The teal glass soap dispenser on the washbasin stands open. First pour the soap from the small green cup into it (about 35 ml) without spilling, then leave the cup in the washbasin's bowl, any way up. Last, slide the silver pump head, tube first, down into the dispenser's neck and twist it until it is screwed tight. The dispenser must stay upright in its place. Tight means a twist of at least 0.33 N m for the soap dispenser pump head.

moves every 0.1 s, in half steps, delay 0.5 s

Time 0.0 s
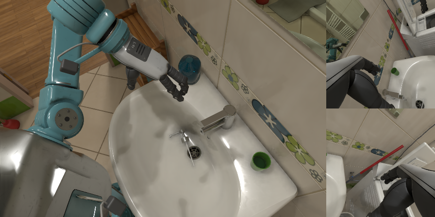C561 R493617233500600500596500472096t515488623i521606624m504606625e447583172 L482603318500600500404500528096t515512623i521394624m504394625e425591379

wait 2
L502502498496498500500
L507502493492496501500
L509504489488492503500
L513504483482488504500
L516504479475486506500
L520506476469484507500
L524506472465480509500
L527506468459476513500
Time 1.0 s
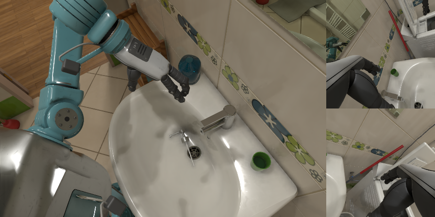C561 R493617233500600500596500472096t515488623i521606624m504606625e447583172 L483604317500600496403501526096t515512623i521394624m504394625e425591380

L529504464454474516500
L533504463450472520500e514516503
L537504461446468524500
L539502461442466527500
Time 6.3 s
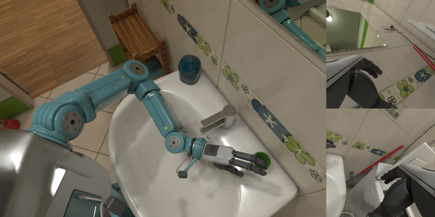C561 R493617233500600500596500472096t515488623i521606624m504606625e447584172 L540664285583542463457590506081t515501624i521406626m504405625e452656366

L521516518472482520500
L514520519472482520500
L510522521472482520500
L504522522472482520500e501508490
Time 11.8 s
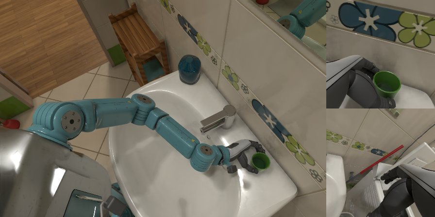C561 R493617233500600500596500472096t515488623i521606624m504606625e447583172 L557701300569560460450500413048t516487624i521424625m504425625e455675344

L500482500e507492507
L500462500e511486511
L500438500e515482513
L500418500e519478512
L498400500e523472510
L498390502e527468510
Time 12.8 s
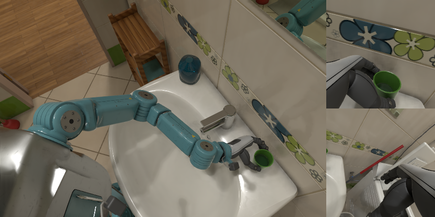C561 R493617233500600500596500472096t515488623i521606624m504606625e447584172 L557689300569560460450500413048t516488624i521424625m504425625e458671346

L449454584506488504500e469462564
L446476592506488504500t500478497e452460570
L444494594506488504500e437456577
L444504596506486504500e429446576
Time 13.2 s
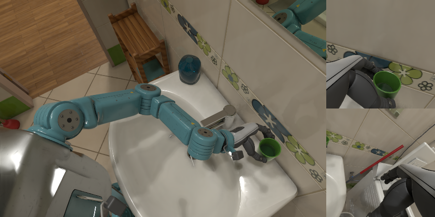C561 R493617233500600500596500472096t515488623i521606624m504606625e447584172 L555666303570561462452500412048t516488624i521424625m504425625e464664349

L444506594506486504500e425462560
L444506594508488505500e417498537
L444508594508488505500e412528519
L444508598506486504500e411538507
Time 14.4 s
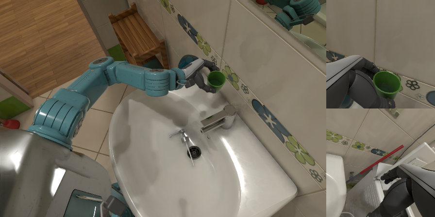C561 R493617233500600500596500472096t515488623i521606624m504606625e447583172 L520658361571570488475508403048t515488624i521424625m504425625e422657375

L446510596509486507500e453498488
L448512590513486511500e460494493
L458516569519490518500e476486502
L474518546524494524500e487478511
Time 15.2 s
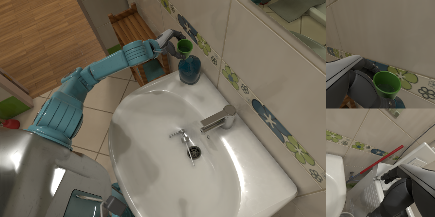C561 R493617233500600500596500472096t515488623i521606624m504606625e447583172 L496662402564576509493518402048t515488625i521424625m504425625e396662369

L504512496515500517500
L502508498509500511500
L502504498505500506500
L500502498502500502500
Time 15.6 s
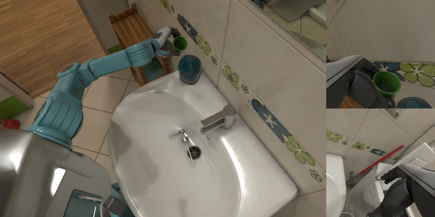C561 R493617233500600500596500472096t515488623i521606624m504606625e447583172 L492666409548584526491535407048t515488625i521424625m504425625e396657372

L500500500
hold
L502500500500500500500
L504500496504500504500
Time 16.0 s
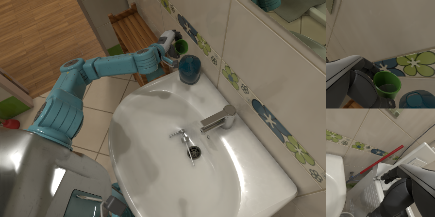C561 R493617233500600500596500472096t515488623i521606624m504606625e447583172 L492669409537586536486543411048t515488625i521424625m504425625e399654374

L506502495509500509500
L509504491513500515500e525478516
L513506489516498521500
L515506489520498524500
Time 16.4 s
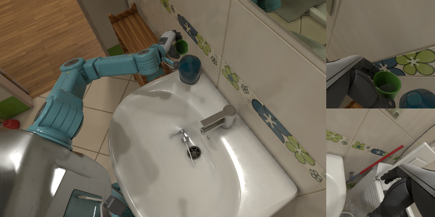C561 R493617233500600500596500472096t515488623i521606624m504606625e447583172 L492669409536586537485544411048t515488625i521424625m504425625e399654374

L513504489520498524500
L509502491518500522500
L509500493516500519500
L506500495515500517500
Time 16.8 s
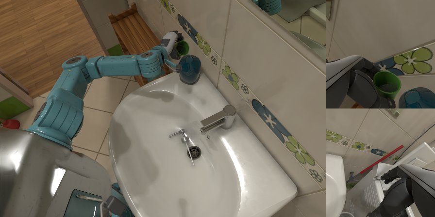C561 R493617233500600500596500472096t515488623i521606624m504606625e447584172 L493669408530586542482548414048t515488625i521424625m504425625e402652376

L506498495513500515500
L504498496511500513500e521478508
L504498496509500511500t503477496i499514498
L502500496509500511500
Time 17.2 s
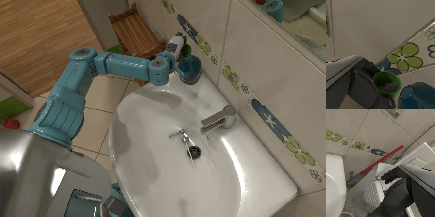C561 R493617233500600500596500472096t515488623i521606624m504606625e447584172 L495670406515583554474556421048t515488625i521424625m504425625e410647380

L502498496509500511500
L502498498509500511500
L504498496509500511500
L504498496509500511500t500478496
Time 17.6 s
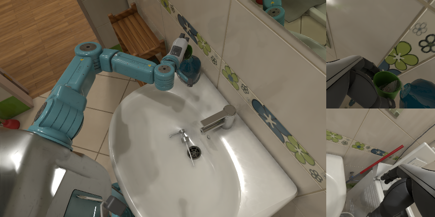C561 R493617233500600500596500472096t515488623i521606624m504606625e447583172 L496670405506578562468560427048t515488625i521424625m504425625e416643382

L504498496509500511500e518496500
L502498498509500511500
L504498496509500511500e514500499
L504498496511500511500
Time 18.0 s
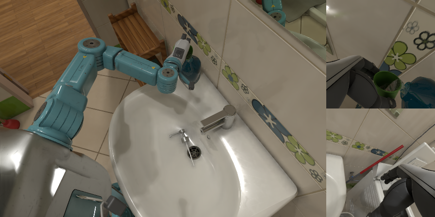C561 R493617233500600500596500472096t515488623i521606624m504606625e447583172 L497669405500574567463562431048t517488625i521424625m504425625e419640382

L504498496511500511500
L504498496511500511500
L504498496509500513500
L504498496509500513500t499477496
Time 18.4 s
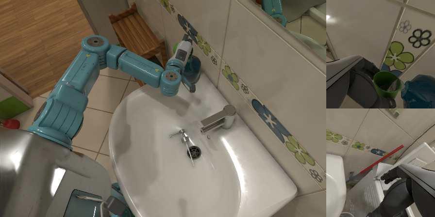C561 R493617233500600500596500472096t515488623i521606624m504606625e447583172 L497669404494569572458564436048t516488624i521424625m504425625e423639383

L504498496511500511500
L504498496511500511500
L504498494511500513500
L504498494513500515500
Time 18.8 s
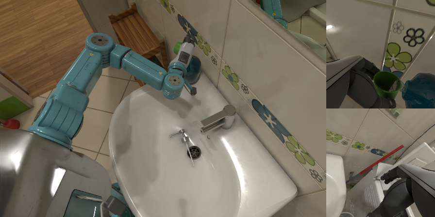C561 R493617233500600500596500472096t515488623i521606624m504606625e447583172 L498668404489562577452565441048t516488624i521424625m504425625e427637383

L504498496517500517500e518500496
L506498495518500520500e503544490
L509500493518500522500e497558488
L509502491518500522500e501546488
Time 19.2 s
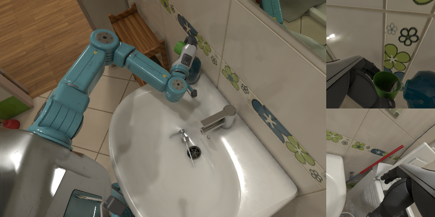C561 R493617233500600500596500472096t515488623i521606624m504606625e447583172 L499668403483555582447565446048t515488624i521424626m504425625e432633383

L509500493518500520500e505530490
L506500495515500517500e507518493
L504500496509500513500
hold
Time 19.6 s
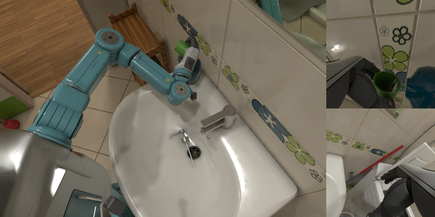C561 R493617233500600500596500472096t515488623i521606624m504606625e447583172 L499666403477542588439564453048t515488624i521424626m504425625e435635382

L500500498502502500500
hold
L500500500500500500500
hold
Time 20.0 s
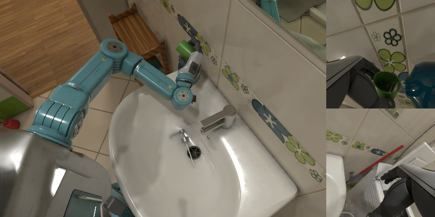C561 R493617233500600500596500472096t515488623i521606624m504606625e447584172 L501666401471527592429559461048t515488624i521424626m504425625e437642379

hold
hold
hold
hold
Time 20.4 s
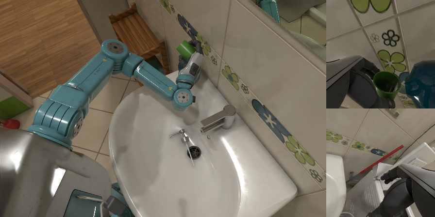C561 R493617233500600500596500472096t515488623i521606624m504606625e447583172 L501666401472524593428558463048t515488624i521424626m504425625e437642379

hold
hold
hold
hold
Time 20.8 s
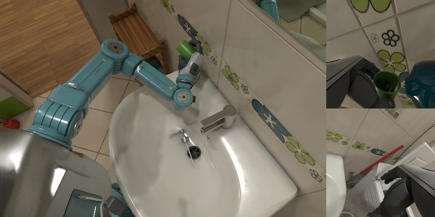C561 R493617233500600500596500472096t515488623i521606624m504606625e447583172 L501666401471525593428558462048t515488624i521424626m504425625e437642379

hold
Lt502478497m501509498
hold
hold
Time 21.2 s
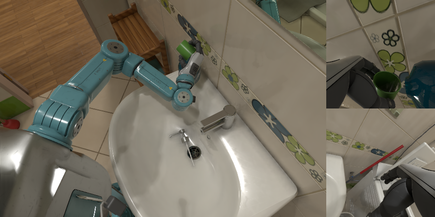C561 R493617233500600500596500472096t515488623i521606624m504606625e447583172 L501666401471525593428558462048t515488624i521424626m504425625e437642379

hold
hold
hold
hold
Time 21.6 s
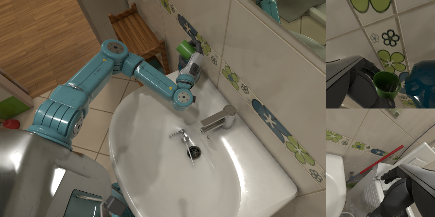C561 R493617233500600500596500472096t515488623i521606624m504606625e447583172 L501666401471525593428558462048t515488624i521424626m504425625e437642379

hold
hold
hold
hold
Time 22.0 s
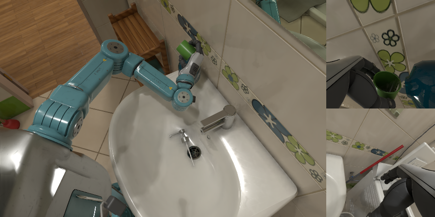C561 R493617233500600500596500472096t515488623i521606624m504606625e447583172 L501666401471525593428558462048t515488624i521424626m505425625e437642379

hold
hold
hold
hold
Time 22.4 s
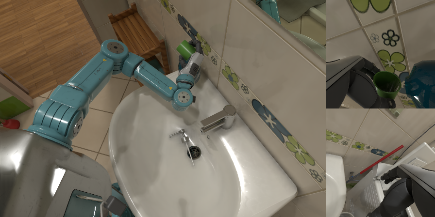C561 R493617233500600500596500472096t515488623i521606624m504606625e447583172 L501666401471525593428558462048t515488624i521424626m505425625e437642379

hold
hold
hold
hold
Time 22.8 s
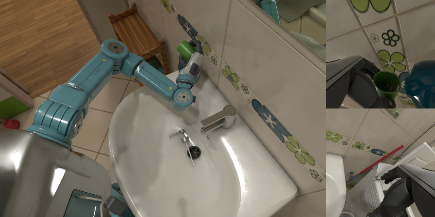C561 R493617233500600500596500472096t515488623i521606624m504606625e447583172 L501666401471525593428558462048t515488624i521424626m505425625e437642379

hold
hold
hold
hold
